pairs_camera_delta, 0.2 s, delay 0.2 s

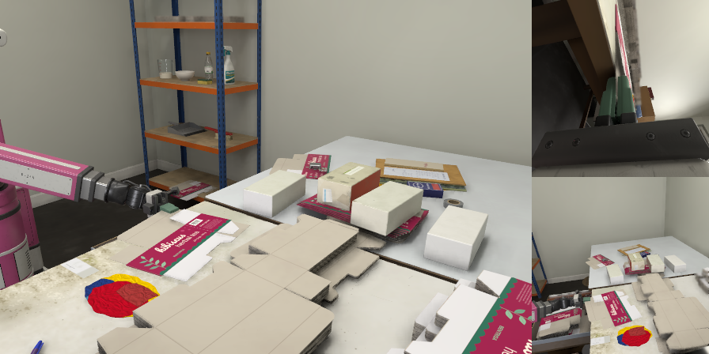R -312 115 1387, 80 22 -56, 2 -94 -34, 0. Camera 581, 1 -94 -34

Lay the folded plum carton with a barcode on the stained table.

position x=+0 y=+0 z=+0 rotation rx=+0.0 ry=+0.0 rz=+0.1 grip=+78
